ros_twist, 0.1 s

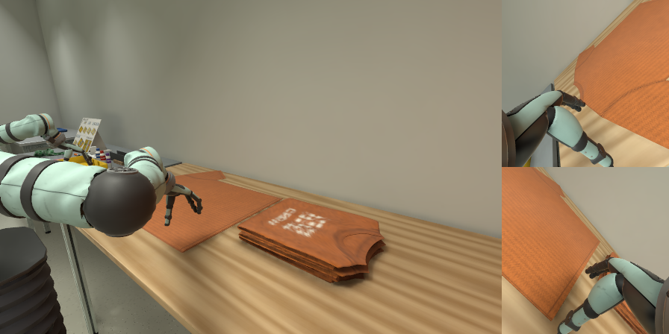R 483 -234 102, 0 0 -100, 100 1 0, 81, tips 13 -10 103, 18 89 104, 3 90 105. L 400 368 166, -7 -5 -100, -99 -10 8, 81, tips 13 10 103, 18 -89 104, 3 -90 105. Base. Camera 102 -857 437, 71 65 -27, 67 -74 -4

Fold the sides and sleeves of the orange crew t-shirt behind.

right_twist: {linear: {x: 0.000, y: 0.000, z: 0.000}, angular: {x: 0.00, y: 0.00, z: 0.00}}
right_gripper: {position: 0.081}
right_thumb: {thumb_x: 0.000, thumb_y: 0.000, thumb_z: 0.000}
right_index: {index_x: 0.000, index_y: 0.000, index_z: 0.000}
right_middle: {middle_x: 0.000, middle_y: 0.000, middle_z: 0.000}
left_twist: {linear: {x: 0.047, y: -0.163, z: -0.107}, angular: {x: 0.08, y: -0.06, z: -0.08}}
left_gripper: {position: 0.081}
left_thumb: {thumb_x: 0.000, thumb_y: 0.000, thumb_z: 0.000}
left_index: {index_x: 0.000, index_y: 0.000, index_z: 0.000}
left_middle: {middle_x: 0.000, middle_y: 0.000, middle_z: 0.000}
cmd_vel: {linear: {x: 0.000, y: 0.000}, angular: {z: 0.00}}
